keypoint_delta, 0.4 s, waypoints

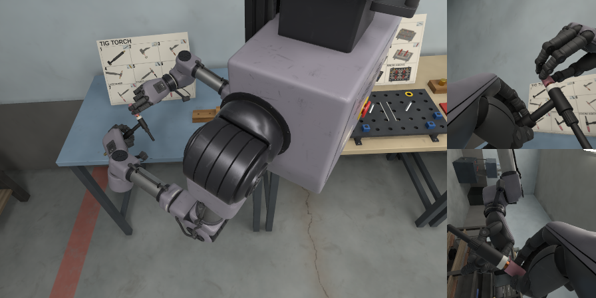R -360 683 749, -88 45 -15, -10 -49 -86, 13, tips 15 33 124, 22 61 125, 5 61 125, -12 43 56, -28 40 51. L -398 752 701, 5 58 81, 55 66 -51, 14, tips 15 -31 124, 22 -60 126, 5 -60 125, -12 -60 122, -30 -55 109. Base. Camera 1803, -6 78 63, 100 7 0

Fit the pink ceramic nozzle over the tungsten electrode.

R503503499497492491499504513t503521493i499490497m500491496r500500500l500500500 L500500500492491508508510493t505462481i498521491m500512494r499504499l500500500 B500500500
